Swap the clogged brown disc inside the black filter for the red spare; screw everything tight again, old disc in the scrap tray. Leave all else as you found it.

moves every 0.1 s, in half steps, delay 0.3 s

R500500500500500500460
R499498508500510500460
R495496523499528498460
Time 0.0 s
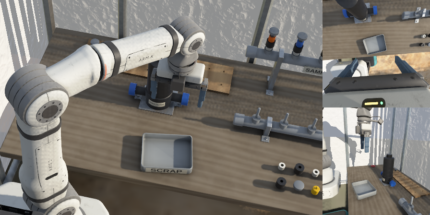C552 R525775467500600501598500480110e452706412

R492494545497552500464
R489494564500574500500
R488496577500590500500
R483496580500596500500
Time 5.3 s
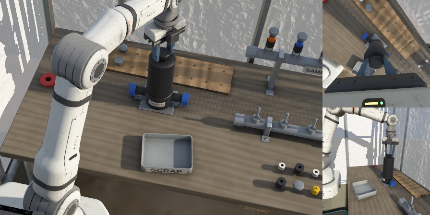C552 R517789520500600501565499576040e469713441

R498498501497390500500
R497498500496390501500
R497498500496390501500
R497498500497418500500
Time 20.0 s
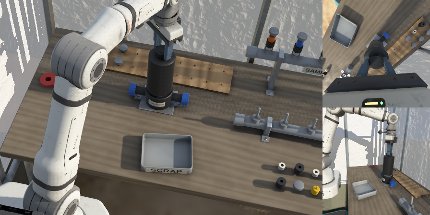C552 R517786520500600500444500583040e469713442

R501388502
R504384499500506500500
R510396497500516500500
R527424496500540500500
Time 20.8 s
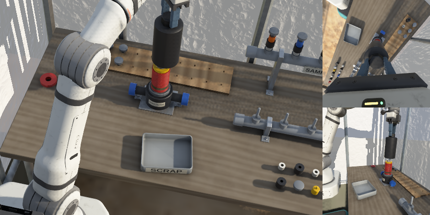C552 R522752519500600500471500596040e472715444

R567500484502606499500
R567498484500608500500
R566500485499608498500
R567504487499608498500
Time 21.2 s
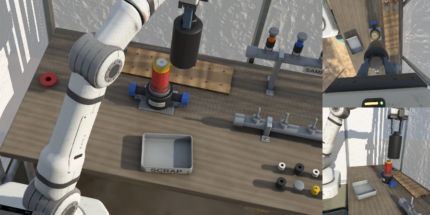C552 R536751516500600500546500589040e480718447

R566510485502606499500
R563540485502602499500
R554574486499590498500
R536604492499562498500
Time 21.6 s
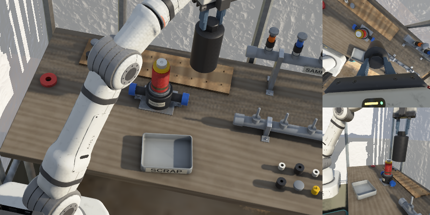C552 R551752513500600500596500529040e489724450

R518620494500532500500
R505624497500512500500
R499624498
R497612500
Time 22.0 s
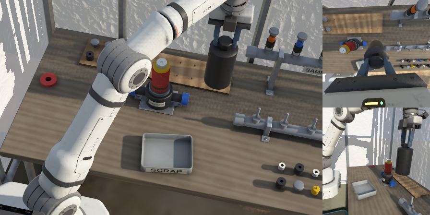C552 R559773511500600500598500481040e491724448

R497592500
R499564498
R499540498
R499522498
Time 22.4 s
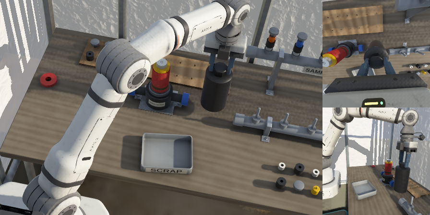C552 R559798511500600500598500479040e492725449

R500514500
hold
hold
R500502500500500500522
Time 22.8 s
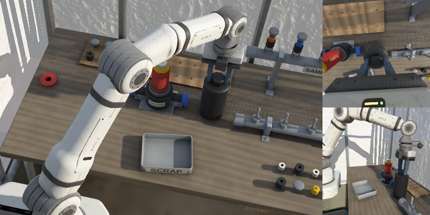C552 R559804511500600500598500479040e493725450

hold
hold
hold
hold
hold
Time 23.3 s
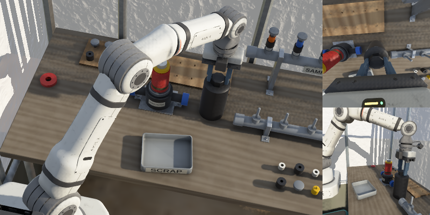C552 R560805511500600499598500479050e493726450

hold
hold
R500484500500518500490
R500466500500538500500
R500446500502558499500
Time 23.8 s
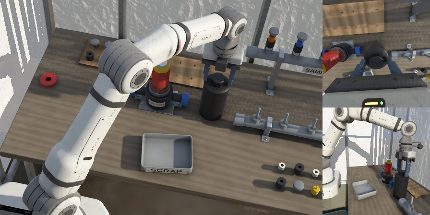C552 R559805511500600500598500479062e493726450

R498436501502572499500
R491442501500572500500
R482456503500568500500
R470474506500566500500
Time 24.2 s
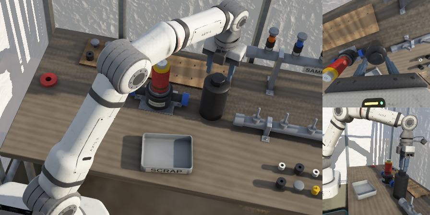C552 R559794511500600500582500443052e491724448

R453486509500570500500
R434496515500582500500
R419498518500592497500
R414500517500598497500
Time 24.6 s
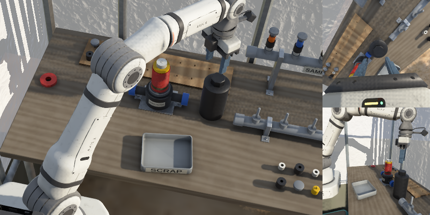C552 R553788512500600500543500410052e487722447

R412500518500600500500
R415500519501600502500
R419500518502596499500
R433502513502584499500
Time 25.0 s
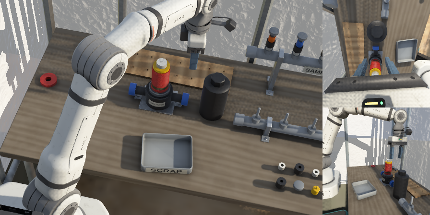C552 R535788516500600500474500404052e477717444

R448506510500572500500
R467514509501560502500
R479522505501548502500
R491528501500544500500
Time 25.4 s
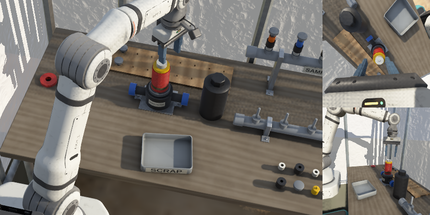C552 R520788519500600500422500438052e470714442

R496534501500542500500
R498532501500536500500
R500524500502528499500
R500512500502516499500
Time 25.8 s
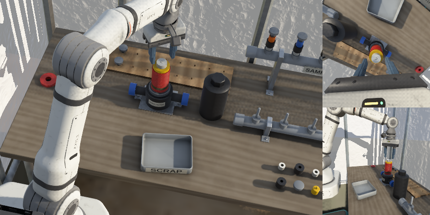C552 R517794520500600500405500469052e470714443

hold
hold
R502500499500498500460
R502500499500500500460
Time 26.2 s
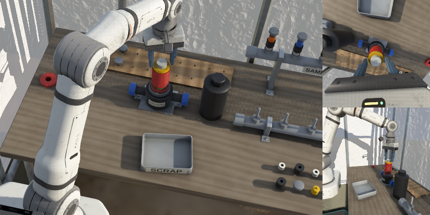C552 R517798520500600500402500482052e470714443

R500500500500500500460
R499498498500500500460
R499498498500500500463
hold
R499498498498492501500
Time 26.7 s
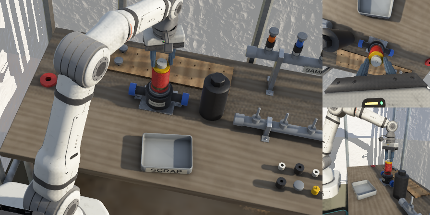C552 R517798520500600500402500482033e470714443

R499498498498454501500
R499498498498414501500
R499498498498394501500
R499498498498390501500
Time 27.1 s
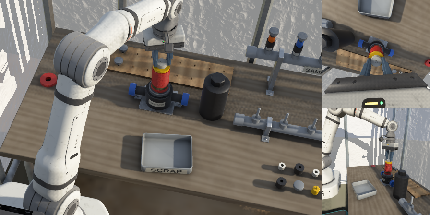C552 R517798520500600500403500476029e470714443

R499498498498390501500
R499498498498390501500
R499498498497390502500
R500498500497390502500
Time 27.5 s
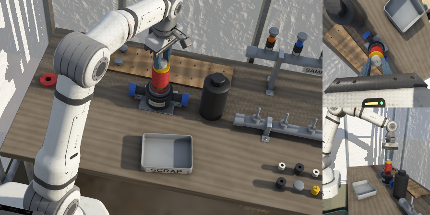C552 R517798520500600501448501415029e470714443

R500498500497390502500
R500498500497390500500
R500500500497390500500
R500500500497390500500
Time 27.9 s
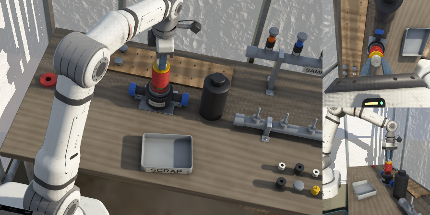C552 R517798520500600501527501404029e470714443

R500500500497390500500
R500500500497390500500
R500500500497390500500
R498500501497390500500
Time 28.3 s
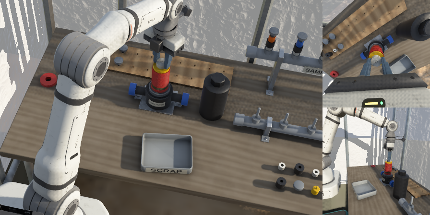C552 R517798520500600501589501454029e470714443

R498500501498390501500
R498500501498390501500
R498500501498390501500
R498500501498390501500
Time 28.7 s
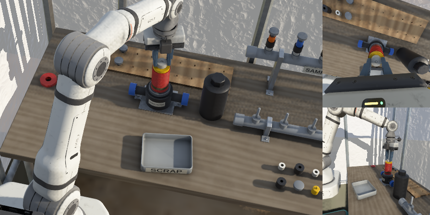C552 R517798520500600500594500533029e470714443

R498500501498390501500
R498500501498390501500
R498500501498390501500
R497500500497390502500
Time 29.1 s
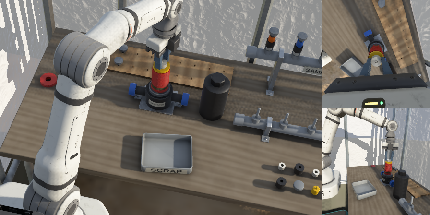C552 R517797520500600501540499592029e470714443

R497500500496390501500
R497500500497398500500
R497500500498436501500
hold
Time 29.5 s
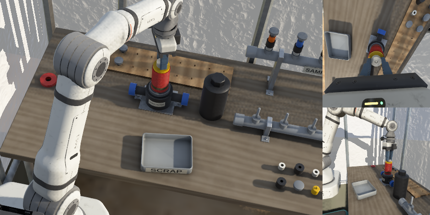C552 R517797520500600501460499592029e470714443

R497500500497496500500
hold
hold
R500500500500500500500
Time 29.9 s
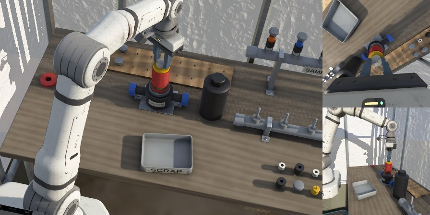C552 R517797520500600501428500570029e470714443

hold
hold
hold
R500500500500500500511
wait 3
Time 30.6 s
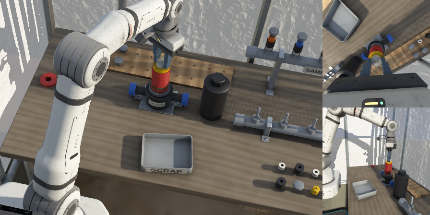C552 R517797520500600501428500569029e470714443

R500498500500504500500
R499500498500538500500
R497500500499578498500
R498500501499600498500
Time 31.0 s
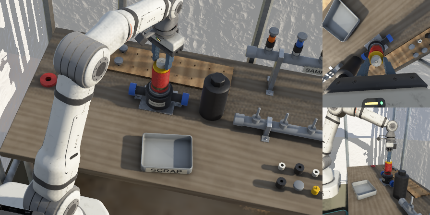C552 R517797520500600501428500569040e470714443

R500500500500604500500
R502500499500604500500
R500498500502606499500
R500498500502606499500
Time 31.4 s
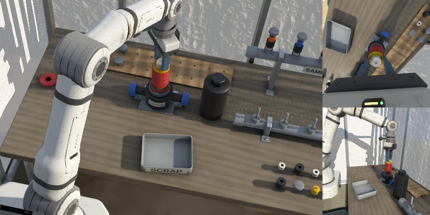C552 R517798520500600500477500597040e470714443

R499500498500604500500
R500500500500604500500
R500500500499606498500
R500500500500606497500
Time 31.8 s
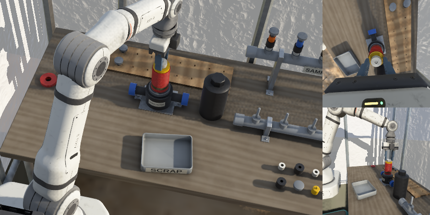C552 R517797520500600500553500585040e470714443

R500500500502606499500
R500498500502604499500
R500498500500604500500
R500500500500606500500
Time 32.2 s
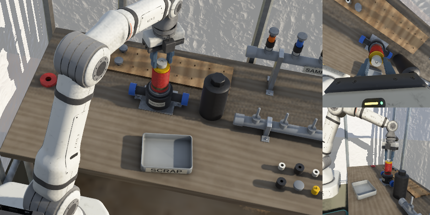C552 R517798520500600500597500523040e470714443

R500500500500606500500
R500500500502604499500
R500500500502604499500
R500500500500606500500
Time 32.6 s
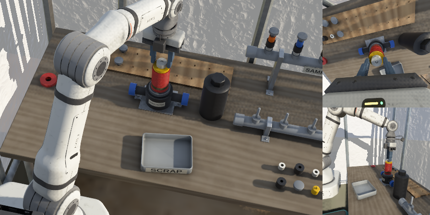C552 R517797520500600500585500447040e470714444

R500500500500606500500
R500500500502606499500
R499498498500604497500
R499498498500604500500
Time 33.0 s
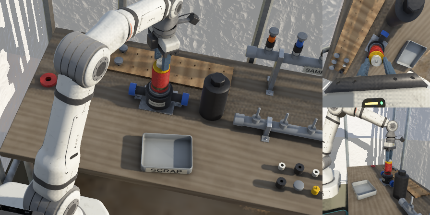C552 R517797520499600500523500403040e470714444

R500500500500606500500
R500500500502606499500
R500500500500604497500
R500500500500604500500
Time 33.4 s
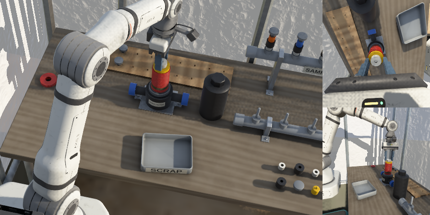C552 R517797520500600500447500415040e470714443

R500500500500602500500
R500500500502570499500
R500498500502528499500
R500498500500506500500
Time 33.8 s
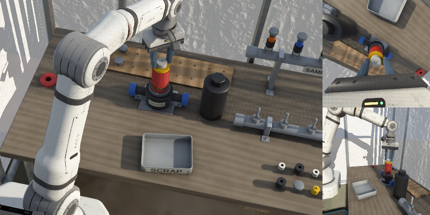C552 R517798520500600500403500477040e470714443

R500500500
hold
R500500500500500500460
hold
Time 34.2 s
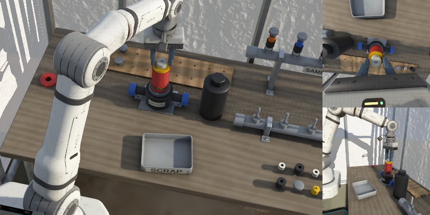C552 R517797520500600500400500499040e470714443

hold
hold
hold
hold
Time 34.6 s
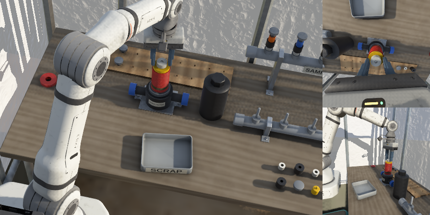C552 R517797520500600500400500499030e470714443

R497500500500496500500
R497500500500464500500
R497500500500424500500
R499500498498400501500
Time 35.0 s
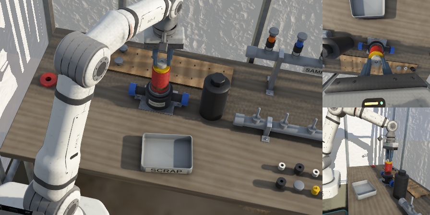C552 R517797520500600500400500498029e470714443

R499500498498394501500
R499500498498394501500
R499500498498394501500
R499500498498394501500
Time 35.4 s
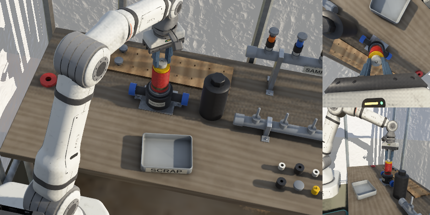C552 R517797520500600501422501437029e470714443

R499500498497394502500
R499500498497396502500
R500500500497396502500
R500500500496394501500
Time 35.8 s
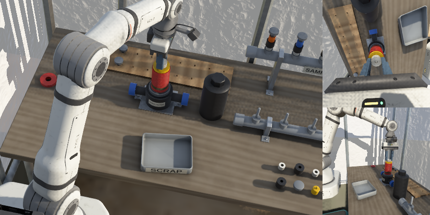C552 R517797520500600501490501401029e470714443

R500500500497394500500
R500500500497394500500
R500500500497394500500
R500500500497394500500
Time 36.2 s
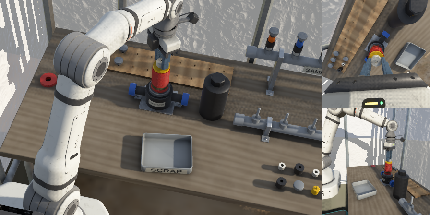C552 R517797520500600501563501422029e470714443

R500500500497396500500
R500500500497396500500
R498500501497394500500
R498500501497394500500
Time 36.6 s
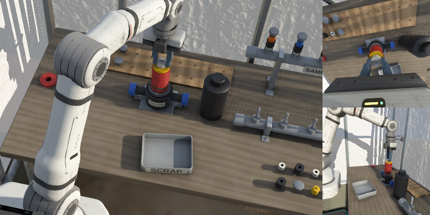C552 R517797520500600501599500489029e470714443

R498500501498394501500
R498500501498394501500
R498500501498396501500
R498500501498396501500
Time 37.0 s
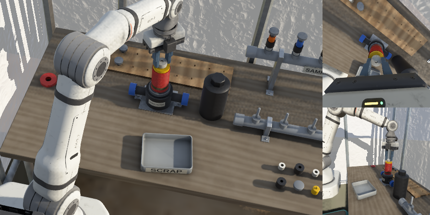C552 R517797520500600500578500563029e470714443

R498500501498394501500
R498500501498394501500
R498500501498394501500
R497500500497394502500
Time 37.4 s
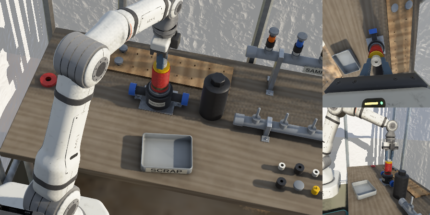C552 R517797520501600501511499599029e470714443

R497500500497398502500
R497500500498430501500
hold
R497500500497494500500
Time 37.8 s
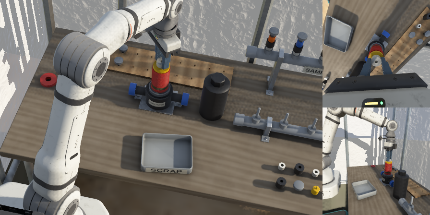C552 R517797520500600501438499578029e470714443

hold
hold
R500500500500500500500
hold
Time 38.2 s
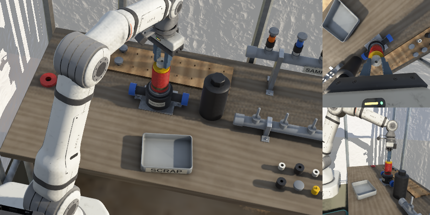C552 R517797520500600501428500569029e470714443

hold
hold
R500500500500500500511
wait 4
R499500498500530500500
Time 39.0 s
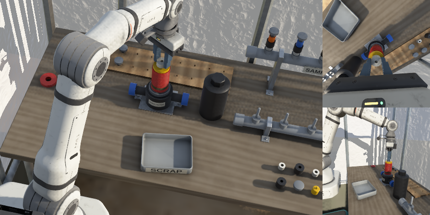C552 R517797520500600501428500569034e470714443

R497500500499572498500
R498498501499598498500
R500498500500604500500
R502500499502604499500
